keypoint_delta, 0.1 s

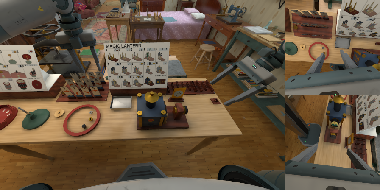R 381 377 341, -50 87 -1, -3 0 100, 128. L -258 308 434, 0 100 0, 97 0 25, 68. Base. Camera 620, 0 76 65, 100 0 0

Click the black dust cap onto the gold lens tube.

done
